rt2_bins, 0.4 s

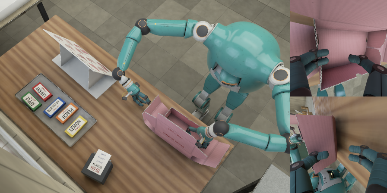R 529 -248 68, -3 83 -55, 2 -55 -83, 45, tips 0 -31 129, 12 31 131, -12 31 131. L 527 69 79, 20 -37 -91, 0 -93 38, 44, tips 0 31 129, 12 -29 131, -12 -31 131. Base. Camera 1028 189 1479, -34 -30 -89, -65 76 -1

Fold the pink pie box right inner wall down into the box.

0 128 165 118 127 128 130 165 128 128 128 128 128 128 128 128 128 128 128 128 128 128 128 146 128 128 128 128 127 128 128 129 128 128 128 128
